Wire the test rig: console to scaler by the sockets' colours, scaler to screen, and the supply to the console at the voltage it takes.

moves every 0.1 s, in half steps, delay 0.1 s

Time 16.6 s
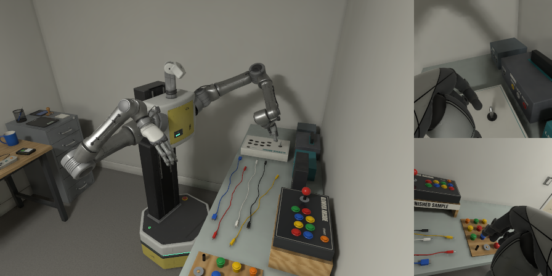C528 R452642485525597503555488418104t509490633i525612635m507613635r489613631e360647479 L606689609542590489475500403038t513487628i516411630m506453580r489456571e575601660

L580534529500492500500e509524497
L571528526500492500500
L560522521500494500500
L546518516500496500500
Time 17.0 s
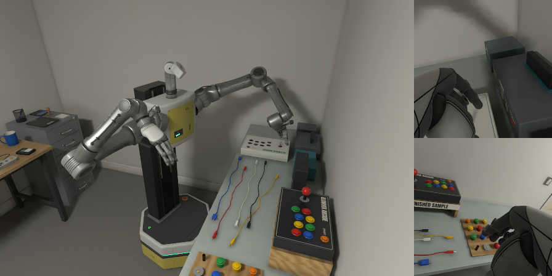C528 R452642485525597503555488418104t509490633i525612635m507613635r489613631e360647479 L624697615542591492482500402042t512489631i516408632m506453580r489456571e577606661

L532512512
L517506507
hold
L498498501
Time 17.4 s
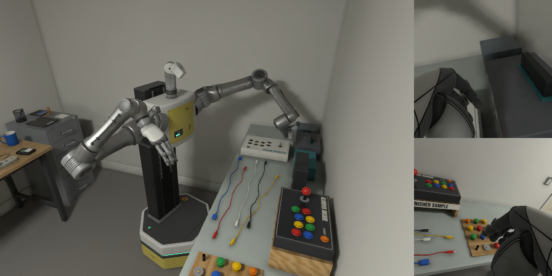C528 R452642485525597503555488418104t509490633i525612635m507613635r489613631e360647479 L632700617542591493484500401043t512490631i516408632m506453580r489456571e578609661

hold
hold
hold
L501512504
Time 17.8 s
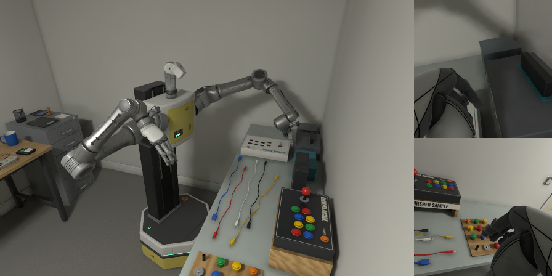C528 R452642485525597503555488418104t509490633i525612635m507613635r489613631e360647479 L631700617542591493484500401043t512490631i516408632m506453580r489456571e578609660

L506528504
L508538506
L506540506
L504534505
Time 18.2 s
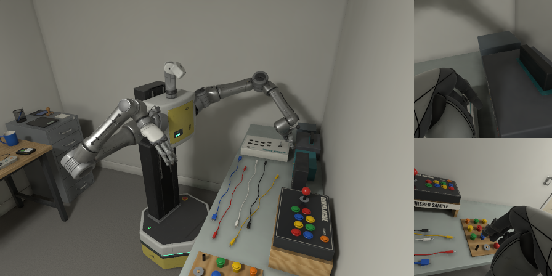C528 R452642485525597503555488418104t509490633i525612635m507613635r489613631e360647479 L633706618542591493484500401043t512490631i516408632m506453580r489456571e579612659

L499526503
L491518505
L483514506
L472508510
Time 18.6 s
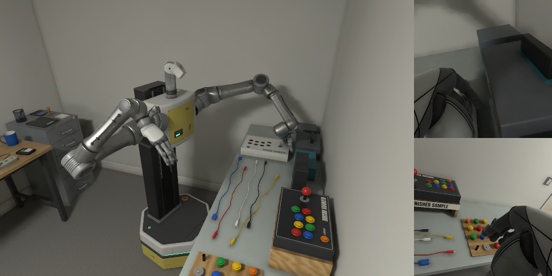C528 R452642485525597503555488418104t509490633i525612635m507613635r489613631e360647479 L633712618542591493484500401043t512490631i516408632m506453580r489456571e580616658

L459504515i499500500
L449502518
L441502519i493499499
L435502521t500501500i492499499
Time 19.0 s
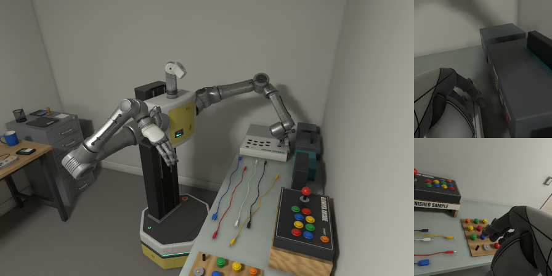C528 R453642484525597503555489417104t509490633i525612635m507613635r489613631e360647479 L627712620543590492482500402042t512489631i523409633m506453580r489456571e579615660

L433502521i491499499
L433502521i490499499e498494505
L435504521i490499499
L441504519t500501500i489499499
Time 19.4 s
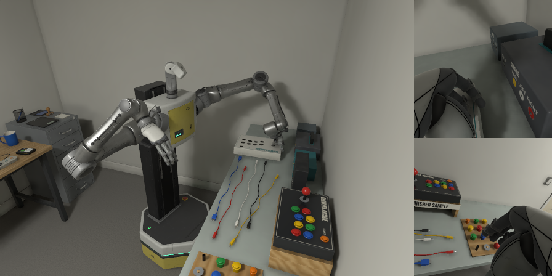C528 R453642485525597503555489417104t509490633i525612635m507613635r489613631e360647479 L619712622543590492482500402042t512489631i522409633m506453580r489456571e578613663

L448504516
L464502511i489499499
L485502505499494503500i489500498
L498500501t500501500
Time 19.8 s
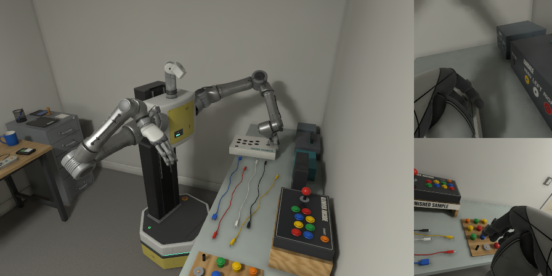C528 R452642485525597503555488418104t509490633i525612635m507613635r489613631e360647479 L612712624542590493481501402043t512490631i519408633m506453580r489456571e578612665

L504496499i491500498
hold
Li495501499
hold
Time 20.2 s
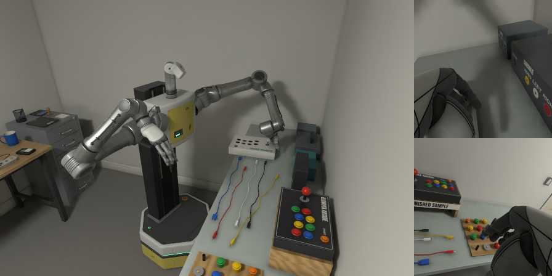C528 R452642485525597503555488418104t509490633i525612635m507613635r489613631e360647479 L612712624541591493483500401044t512490631i514408632m506453580r489456571e578612665

Li496501500
L499496503
L499486503i497501500
L497474499
L492460490500492500500i500501500
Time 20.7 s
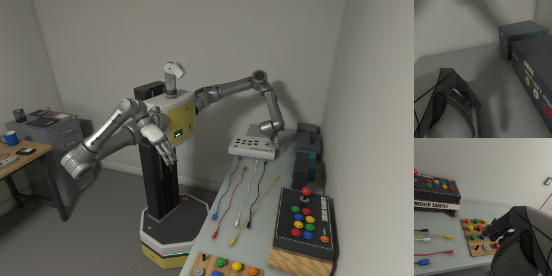C528 R452642485525597503555488418104t509490633i525612635m507613635r489613631e360647479 L613711624541591493484500401044t512490631i514408632m506453580r489456571e578612665

L484452480498484501500i502501500
L477452466499476503500
L472458457499470503500i502500500
L472468457499464503500
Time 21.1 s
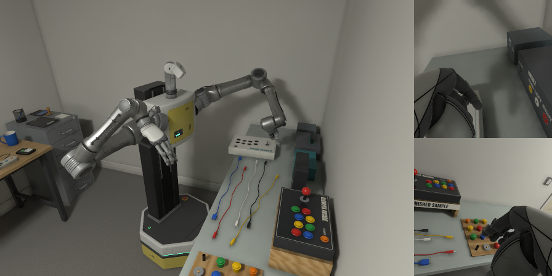C528 R452642485525597503555488418104t509490633i525612635m507613635r489613631e360647479 L609701620541591497495499400043t512490631i515409632m506453580r489456571e577608663

L477480464497462503500t501498498i501501498e503502450
L481490471498464505500t501495495i500505495
L482494474498464505500t502492492i500508492
L483498476497464503500t502490493i500510493
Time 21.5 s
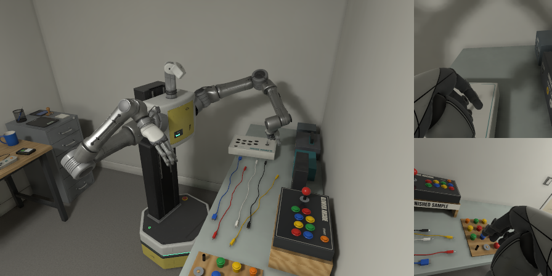C528 R452642485525597503555488418104t509490633i525612635m507613635r489613631e360647478 L604696612538592507522498402040t513488629i516411630m506453580r489456571e578608653

L485500476497464503500t502489496i501510496
L486500477497462503500i501510499
L486500477497462503500i501510500
L484500480499464503500t501497500i501505500
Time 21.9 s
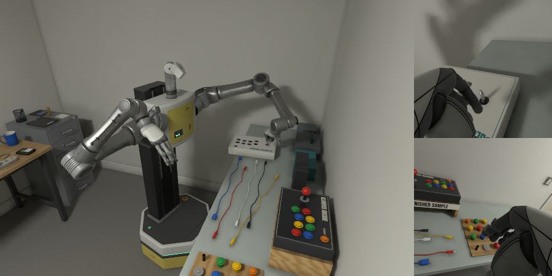C528 R452642485525597503555488417104t509490633i525612635m507613635r489613631e360647478 L600696606533593515549497413021t515476622i517424624m506453580r489456571e579612647

L484500478497464503500t501497500i501505500
L486498477497464503500t501496500
L486502477497464503500t501495500i500502500
L483512476497464503500t500498500
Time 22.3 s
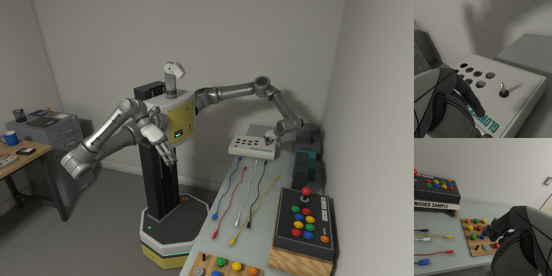C528 R452642485525597503555488418104t509490633i525612635m507613635r489613631e360647478 L597696601525594522571498430014t516472622i518430624m507453580r489456571e580616643

L482520474497466503500t500496499i500505498m500500499r500500499
L481532471497468503500t500499500i500501500m500499500r500501500
L478542468497470503500t500497499i500503499r500500499
L476550468499474503500t500499500i500498500m500500501r500500501
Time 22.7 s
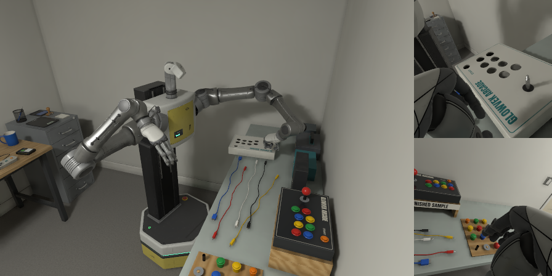C528 R452642485525597503555488417104t509490633i525612635m507613635r489613631e360647478 L593700595516595527587499451009t517468622i518433623m507453579r489457571e580623639

L479550471498476501500i500499500
L484542478496482501500
L489530487496488501500
L492516494
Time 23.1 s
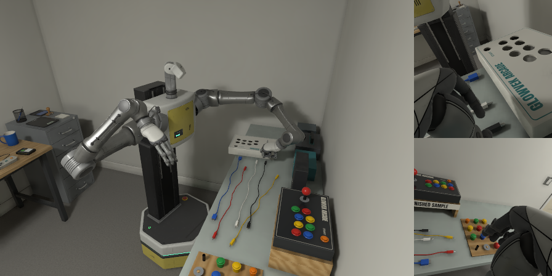C528 R452642485525597503555488417104t509490633i525612635m507613635r489613631e360647478 L589710589510595529594500466009t517467622i518432623m507453580r489457572e581632635

hold
hold
hold
hold
L494510502
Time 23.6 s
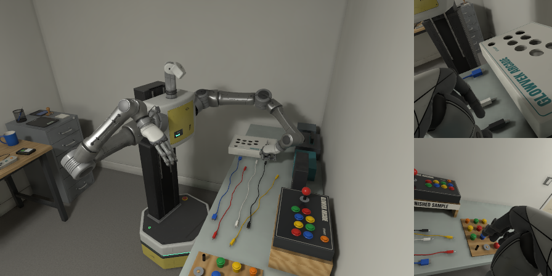C528 R452642485525597503555488418104t509490633i525612635m507613635r489613631e360647478 L587713587509596528595500469009t517467622i518432623m507453580r489457572e581633634

L489522504e499510492
L487530505e499510490
L486532503e499516490
L488530502e500522494
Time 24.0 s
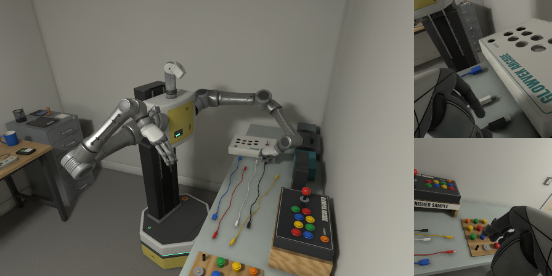C528 R452642485525597503555488418104t509490633i525612635m507613635r489613631e360647479 L586717587509596528595500469009t517467622i518432623m507453580r489457572e581634633

L492526503
L495520504
L497516503
L499508503
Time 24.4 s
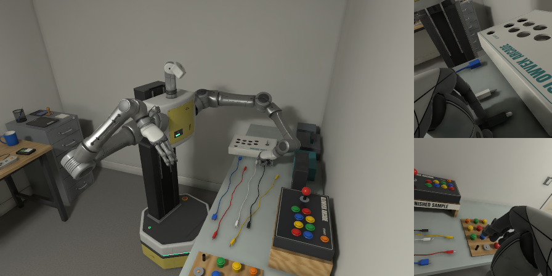C528 R452642485525597503555488418104t509490633i525612635m507613635r489613631e360647479 L584723587509596528595500469009t517467622i518432623m507453580r489457572e581638633

hold
Li500500501
Lt501496501i500504501
hold
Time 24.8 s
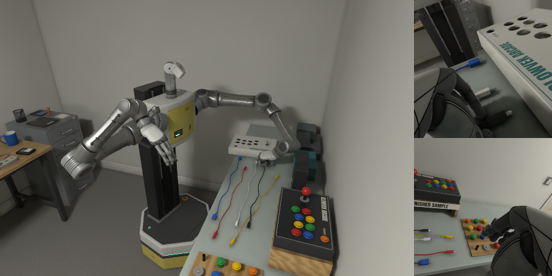C528 R452642485525597503555488418104t509490633i525612635m507613635r489613631e360647479 L584724587509596528595500469008t517467622i519432623m507453580r489457572e581639633

Li500504501
Lt501496500i500504500
Lt501496500i500504500
Lt501496500i500504500
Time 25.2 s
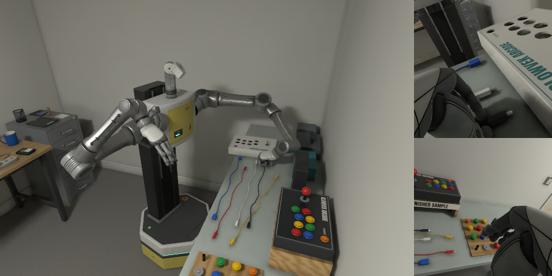C528 R452642485525597503555488417104t509490633i525612635m507613635r489613631e360647479 L584724587509596528595500469001t518462622i519437623m507453580r489457572e581639633

Lt500496501i500504501
Lt500496501i500504501
Lt500499500i500501500r500500499
Lt501493497i501506497m500499498r500500497
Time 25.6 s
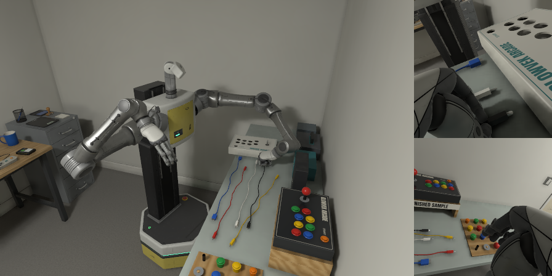C528 R452642485525597503555488418104t509490633i525612635m507613635r489613631e360647479 L584724587509596528595500469000t518459623i519440624m507453580r489457572e581638633

Lt501489496i502510495m500500496
Lt501489496r500500497
Lt501490497i502510496m500500497r500500497
Lt501490497m500500497r500500497
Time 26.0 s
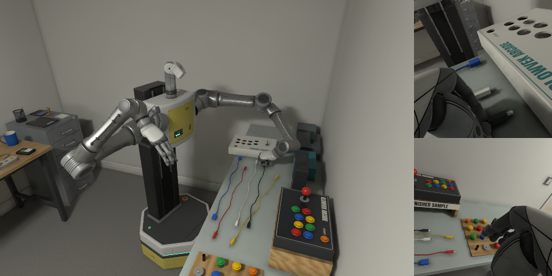C528 R452642485525597503555488417104t509490633i525612635m507613635r489613631e360647479 L584724587509596528595500469000t518458622i519441623m507453577r489457568e581639633

Lt501490497m500500497r500500497
Lt501490496m500500497r500499497
Lt501490496m500500497r500499497
L501494504
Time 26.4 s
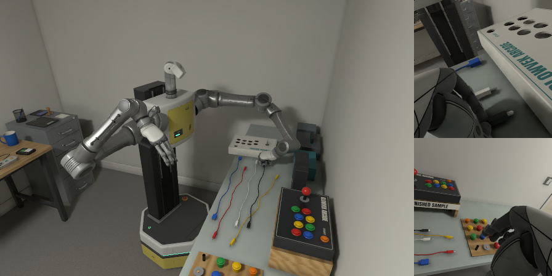C528 R452642485525597503555488417104t509490633i525612635m507613635r489613631e360647479 L584724587509596528595500469000t518458622i520441623m507453573r489456564e581639633

L501480504t501490496m500500497r500499497
L503462508500502500500t501493498i501507497m500500497
L505448513500506500500t500495499i500505498m500499498r500499499
L511434524500512500500
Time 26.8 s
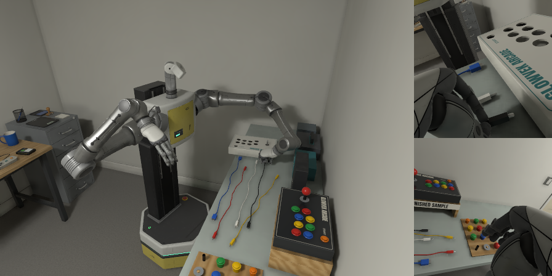C528 R452642485525597503555489418104t509490633i525612635m507613635r489613631e360647479 L584719588509596528595500468000t518458622i520441624m507453569r489455561e581636634

L517424536499520503500m500499501
L526422550499526504500t501494497i501506497r500500501
L538428565501530502500
L545448579501532502500m500500501r500500501
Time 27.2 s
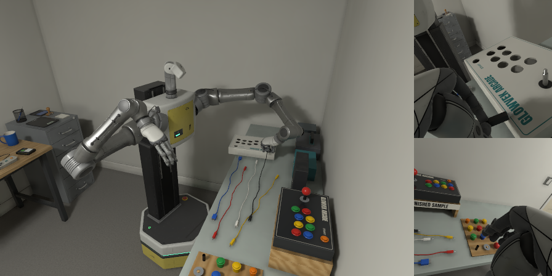C528 R452642485525597503555489418104t509490633i525612635m507613635r489613631e360647479 L589703596512596525588501453000t518458623i519441624m507452570r489454562e581625641

L551468590501534504500m500500502r500500501
L555484595501534504500r500500502e495476553
L556494597499532503500m500500502r500501502e494478555
L556498597501532502500
